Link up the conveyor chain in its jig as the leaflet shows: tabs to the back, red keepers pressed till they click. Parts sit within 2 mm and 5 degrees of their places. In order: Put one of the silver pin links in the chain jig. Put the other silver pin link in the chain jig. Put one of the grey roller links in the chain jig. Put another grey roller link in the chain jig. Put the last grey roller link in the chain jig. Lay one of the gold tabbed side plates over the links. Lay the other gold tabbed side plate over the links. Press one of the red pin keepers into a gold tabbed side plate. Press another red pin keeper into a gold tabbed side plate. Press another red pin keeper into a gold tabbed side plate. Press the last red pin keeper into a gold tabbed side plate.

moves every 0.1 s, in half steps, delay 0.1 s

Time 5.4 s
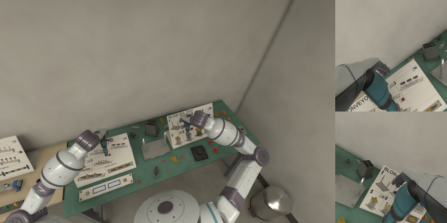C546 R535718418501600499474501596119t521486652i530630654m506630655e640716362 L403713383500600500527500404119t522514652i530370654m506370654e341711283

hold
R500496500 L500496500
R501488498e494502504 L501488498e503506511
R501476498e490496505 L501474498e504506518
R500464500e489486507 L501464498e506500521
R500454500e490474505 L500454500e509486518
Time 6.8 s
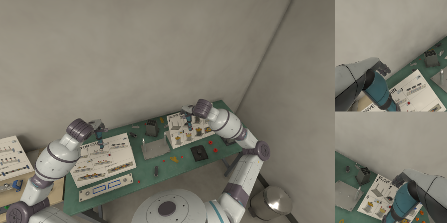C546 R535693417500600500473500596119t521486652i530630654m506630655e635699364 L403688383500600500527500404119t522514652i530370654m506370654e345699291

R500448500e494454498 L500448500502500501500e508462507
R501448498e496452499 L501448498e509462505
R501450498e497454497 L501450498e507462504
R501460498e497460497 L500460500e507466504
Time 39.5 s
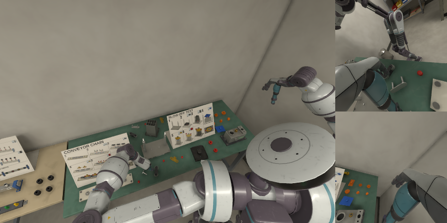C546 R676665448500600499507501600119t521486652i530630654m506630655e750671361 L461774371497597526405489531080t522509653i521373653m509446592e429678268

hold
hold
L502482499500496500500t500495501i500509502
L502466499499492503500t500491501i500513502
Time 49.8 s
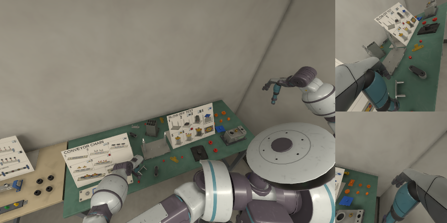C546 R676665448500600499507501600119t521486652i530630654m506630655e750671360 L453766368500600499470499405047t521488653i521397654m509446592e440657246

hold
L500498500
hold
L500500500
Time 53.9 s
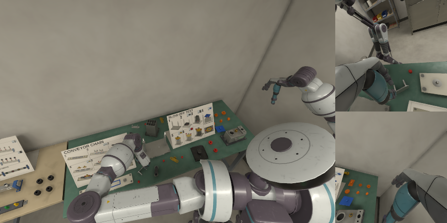C546 R676665448500600499507501600119t521486652i530630654m506630655e750671361 L457765371481597515422476558005t522460653i524424655m509446593e426670282

hold
hold
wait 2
L495510496
L491522492
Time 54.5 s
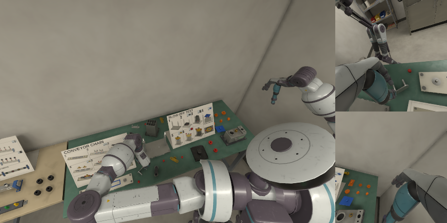C546 R676665448500600499507501600119t521486652i530630654m506630655e750671361 L457766371481597515424476560005t522460653i524424655m509446593e426670283

L487528489
L488528491
L493530495
L496536497
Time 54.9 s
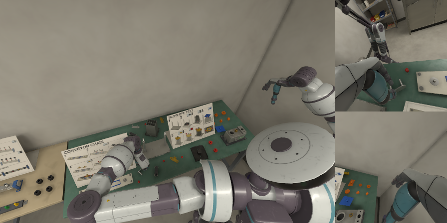C546 R676665448500600499507501600119t521486652i530630654m506630655e750671361 L455771370481597515423476560005t522460653i524424655m509446593e426669283

L498538501e497506515
L498536504e497510515
L499526503
L500516500
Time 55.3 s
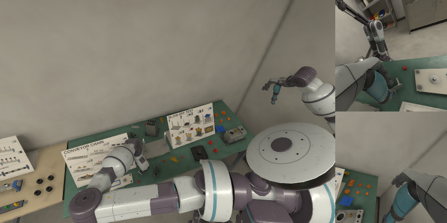C546 R676665448500600499507501600119t521486652i530630654m506630655e750671360 L454778370481597515424476560005t522460653i524424655m509446593e425670285

L499506498
hold
hold
Lt500499501i500502500
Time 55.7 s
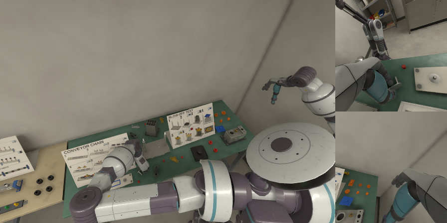C546 R676665448500600499507501600119t521486652i530630654m506630655e750671360 L454780370481597515424476560005t522460653i524424655m509446593e425671286

Lt500496500i501505500
hold
Lt500495500i501506500
Lt500496500i501505500
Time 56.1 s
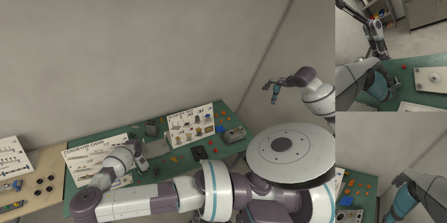C546 R676665448500600499507501600119t521486652i530630654m506630655e750671360 L454780370481597515424476560000t522457653i524428655m509446593e425671286

Lt500496500i501505500
Lt499496500i500505500
Lt499500500i500502500
Lt500495498i500506497m500500498
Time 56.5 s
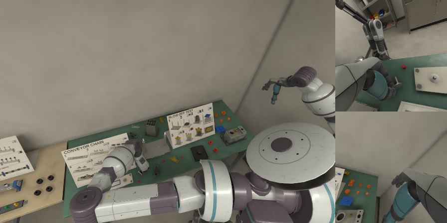C546 R676665448500600499507501600119t521486652i530630654m506630655e750671360 L454780370481597515424476560000t521454654i525433656m509446593e425670286

Lt501490496i502511495m500501496
Lt502486495i503514495
Lm500500496
Lm500500496
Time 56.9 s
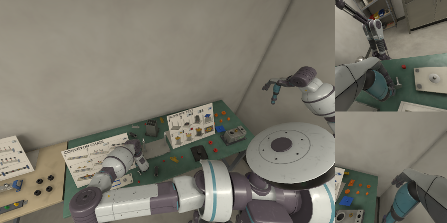C546 R676665448500600499507501600119t521486652i530630654m506630655e750671360 L454780370481597515423476560000t521452653i526435655m509446589e425671286

Li501512495m500500496
Lm500500496
hold
L500494500m500500496
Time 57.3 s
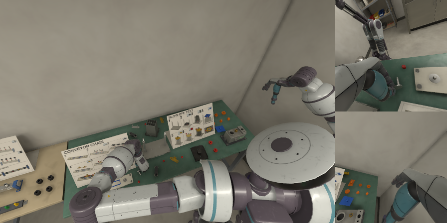C546 R676665448500600499507501600119t521486652i530630654m506630655e750671360 L454780370481597515423476560000t521452653i525435655m509446584e425671286

L502480499501498497500
L503462498502492495500m500500496
L502446496506484490500
L504438495508478486500e513498438
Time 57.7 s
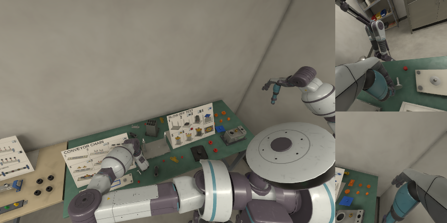C546 R676665448500600499507501600119t521486652i530630654m506630655e750671360 L455773369484597515420478555000t521452653i525434655m509446580e426669281

L506436494511472482500m500498499e517502428
L506444494512470480500e519508432
L507452496511468478500
L507462496511468478500
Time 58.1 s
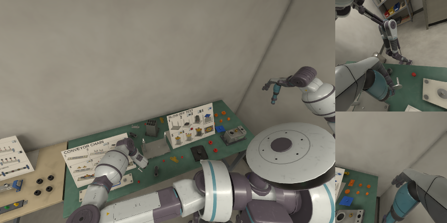C546 R676665448500600499507501600119t521486652i530630654m506630655e750671361 L456763369492598520409484539000t521452653i525434655m509444579e428670271

L507468496511468478500
L509474495510470476500
L509480495509470474500
L509486495507468475500
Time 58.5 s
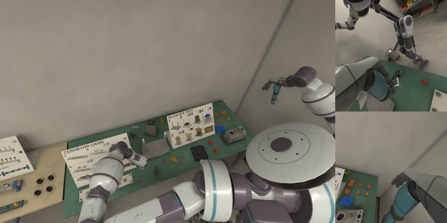C546 R676665448500600499507501600119t521486652i530630654m506630655e750671361 L459756368503596526401499515000t521452653i525435655m509444579e433672257

L509492495507468475500
L511496496506470474500
L510500494504470475500e522528458
L509506495503470473500
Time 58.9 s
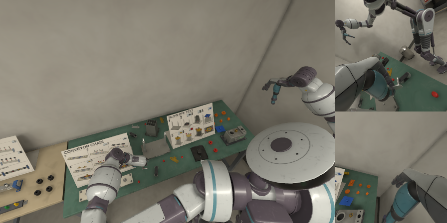C546 R676665448500600499507501600119t521486652i530630654m506630655e750671360 L461755367513594531402516493000t521452653i525435655m509444579e438675248

L509510495503472473500
L506514494503472473500
L506518494502472471500
L504522495501472469500
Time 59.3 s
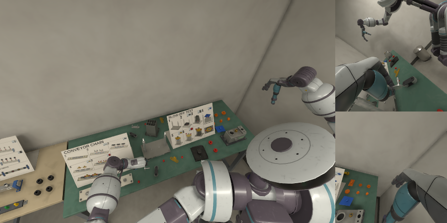C546 R676665448500600499507501600119t521486652i530630654m506630655e750671360 L463757367524590536410535474000t521452653i525435655m509444579e442682241

L504526495499474470500t503487496
L503528496498476471500
L501532497497476470500
L498536497496476468500
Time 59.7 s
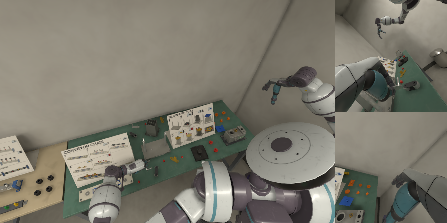C546 R676665448500600499507501600119t521486652i530630654m506630655e750671360 L464763366536584540425552459000t521452653i525434655m509444579e445690237

L494542497496476468500
L492544498496478468500e522562490
L488548500496478468500e531580489
R500500500 L487550501495482471500e532582491
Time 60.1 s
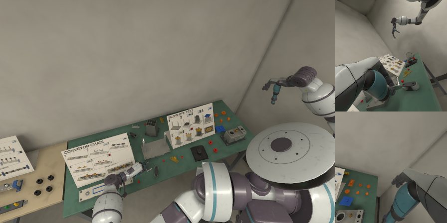C546 R676666448500600499507501600119t521486652i530630654m506630655e750671361 L463772366548576544446565446000t521452653i525434655m509444579e450702235

L488544502495486475500e527572499
L488540500495490482500e522556502
L492530502496492489500e519544501
L497520502e513528499
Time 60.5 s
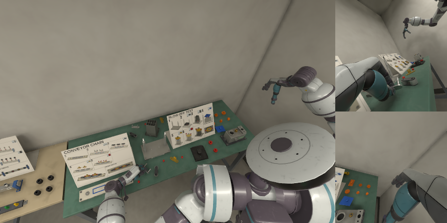C546 R676665448500600499507501600119t521486652i530630654m506630655e750670360 L462779366555570546461570440000t521452653i525434655m509444579e455715235

Le506512499
L500500500
hold
hold
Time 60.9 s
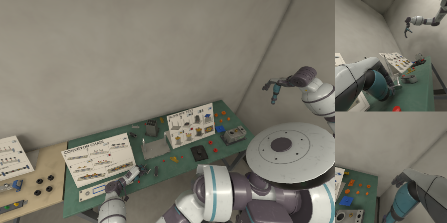C546 R676665448500600499507501600119t521486652i530630654m506630655e750671361 L461781366555570546461570440000t521452653i525434655m509444579e455717235

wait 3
Lt504488496
L500502500
hold
L500502500
L500502500
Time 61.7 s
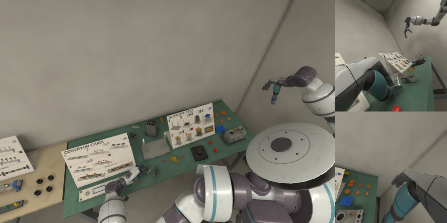C546 R676665448500600499507501600119t521486652i530630654m506630655e750671361 L461781366555570546461570440000t521452653i525434655m509444579e455717235

hold
L500502500
hold
hold
hold
